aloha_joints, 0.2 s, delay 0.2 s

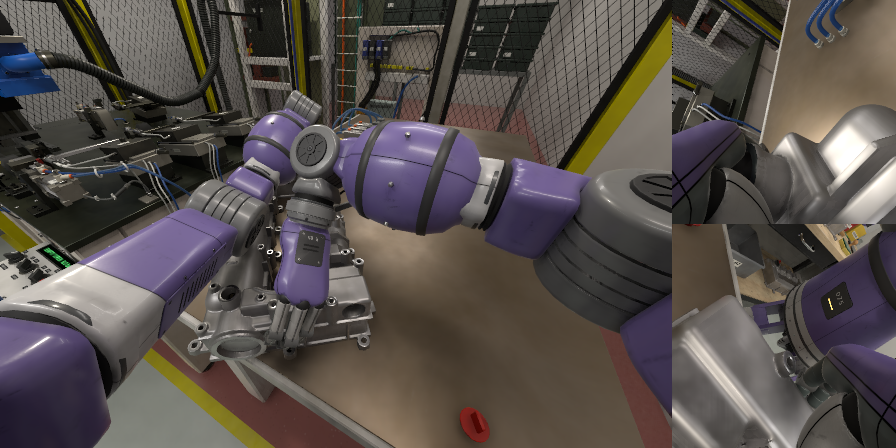R joints 122 -10 -92 75 134 -95 -138, 310 176 967, -22 36 -91, -82 -58 -3, 52, tips 14 13 124, 21 80 126, 4 80 125, -13 81 122. L joints 98 23 -17 47 -7 -86 19, 686 440 965, -19 28 -94, -82 -57 -1, 58, tips 15 -8 126, 20 -81 125, 4 -81 125, -13 -82 121. Torso joints 388. Base. Head 26 39. Camera 177 37 1278, 70 34 -63, 43 -90 0
[1.702, 0.396, -0.300, 0.825, -0.118, -1.505, 0.328, 0.60, 0.015, -0.008, 0.126, 0.020, -0.081, 0.125, 0.004, -0.081, 0.125, -0.013, -0.082, 0.121, 2.125, -0.180, -1.602, 1.303, 2.341, -1.667, -2.402, 0.54, 0.014, 0.013, 0.124, 0.021, 0.080, 0.126, 0.004, 0.080, 0.125, -0.013, 0.081, 0.122, 0.388, 0.000, 0.000, 0.000, 0.449, 0.680]

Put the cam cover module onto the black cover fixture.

[1.709, 0.393, -0.299, 0.816, -0.117, -1.512, 0.329, 0.45, 0.016, -0.046, 0.119, 0.020, -0.053, 0.118, 0.004, -0.065, 0.121, -0.012, -0.073, 0.121, 2.100, -0.189, -1.614, 1.296, 2.318, -1.654, -2.407, 0.54, 0.015, 0.013, 0.124, 0.021, 0.080, 0.126, 0.004, 0.080, 0.125, -0.012, 0.082, 0.122, 0.388, 0.000, 0.000, 0.000, 0.449, 0.679]
